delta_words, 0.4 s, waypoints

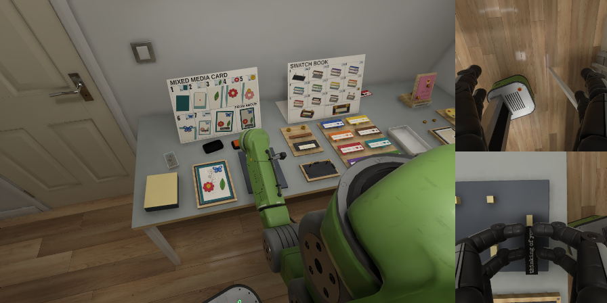R 159 731 454, 31 95 6, 18 1 -98, 6, tips 18 -13 129, 18 8 129, -18 14 131, -18 -14 131. L -605 600 -12, -7 100 5, -9 -6 99, 126, tips 18 74 147, 18 -74 147, -18 -74 147, -18 74 147. Base. Head -27 51. Camera 1586, 0 78 63, 100 0 0

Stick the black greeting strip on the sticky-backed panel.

R left 138 up 2 near 39 ccw 1 close 1t500500500i500500500m500495497r500505498 L left 1 tipaway 0 B500500500
